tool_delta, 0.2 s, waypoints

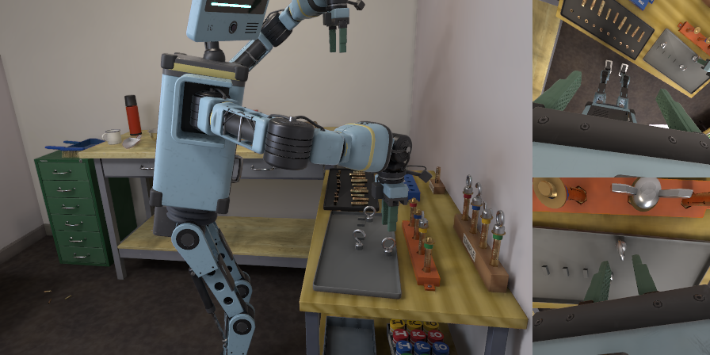R 298 462 953, 0 100 0, 6 0 -100, 32. L 238 21 1393, 1 100 0, 10 0 -99, 110. Base. Camera 558, -2 31 95, 100 6 0

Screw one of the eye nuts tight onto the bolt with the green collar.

R500501505500500500500 L500500500 B500500500
